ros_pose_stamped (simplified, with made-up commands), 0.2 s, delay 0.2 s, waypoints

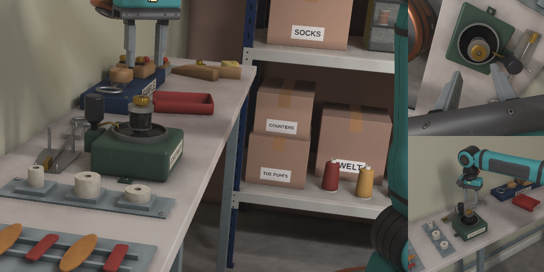R 477 482 199, 0 0 -100, 49 87 0, 44. Camera -197 1373 414, 49 -82 -30, -84 -53 7
pose: {position: {x: 0.4771, y: 0.4822, z: 0.1990}, orientation: {x: -0.256, y: -0.967, z: 0.001, w: 0.001}}
gripper: {position: 0.0439}

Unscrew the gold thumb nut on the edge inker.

pose: {position: {x: 0.4732, y: 0.4903, z: 0.1646}, orientation: {x: -0.366, y: -0.931, z: 0.002, w: 0.002}}
